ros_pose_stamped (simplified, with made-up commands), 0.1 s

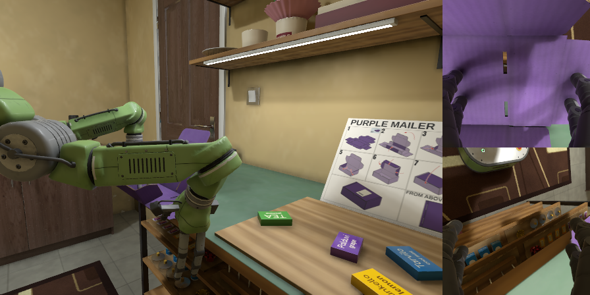R 429 -327 828, -2 52 -85, 23 83 51, 126, tips 19 -74 147, 18 74 147, -18 74 146, -18 -74 147. L 502 116 855, 0 0 -100, -2 100 0, 126, tips 19 74 146, 18 -74 146, -18 -74 147, -18 74 147. Base. Camera 159 -803 1136, 63 76 -16, 77 -64 1
right_pose: {position: {x: 0.4293, y: -0.3269, z: 0.8276}, orientation: {x: -0.107, y: -0.956, z: -0.268, w: 0.039}}
right_gripper: {position: 0.1261}
right_thumb: {thumb_x: 0.0188, thumb_y: -0.0740, thumb_z: 0.1469}
right_index: {index_x: 0.0184, index_y: 0.0738, index_z: 0.1466}
right_middle: {middle_x: -0.0184, middle_y: 0.0739, middle_z: 0.1464}
right_ring: {ring_x: -0.0184, ring_y: -0.0739, ring_z: 0.1467}
left_pose: {position: {x: 0.5019, y: 0.1155, z: 0.8552}, orientation: {x: -0.009, y: 1.000, z: 0.000, w: 0.002}}
left_gripper: {position: 0.1261}
left_thumb: {thumb_x: 0.0185, thumb_y: 0.0742, thumb_z: 0.1464}
left_index: {index_x: 0.0184, index_y: -0.0739, index_z: 0.1465}
left_middle: {middle_x: -0.0184, middle_y: -0.0739, middle_z: 0.1467}
left_ring: {ring_x: -0.0184, ring_y: 0.0741, ring_z: 0.1467}
base: {forward: 0.0000, left: 0.0000, turn_left: 0.000}

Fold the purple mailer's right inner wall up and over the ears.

right_pose: {position: {x: 0.4294, y: -0.3222, z: 0.7965}, orientation: {x: -0.091, y: -0.952, z: -0.290, w: 0.036}}
right_index: {index_x: 0.0184, index_y: 0.0737, index_z: 0.1467}
right_middle: {middle_x: -0.0184, middle_y: 0.0743, middle_z: 0.1464}
right_ring: {ring_x: -0.0184, ring_y: -0.0739, ring_z: 0.1465}
left_pose: {position: {x: 0.5009, y: 0.1156, z: 0.8522}, orientation: {x: -0.009, y: 1.000, z: 0.001, w: -0.001}}
left_thumb: {thumb_x: 0.0177, thumb_y: 0.0731, thumb_z: 0.1473}
left_index: {index_x: 0.0184, index_y: -0.0723, index_z: 0.1473}
left_middle: {middle_x: -0.0184, middle_y: -0.0723, middle_z: 0.1474}
left_ring: {ring_x: -0.0184, ring_y: 0.0720, ring_z: 0.1474}
base: {forward: 0.0001, left: 0.0000, turn_left: 0.000}
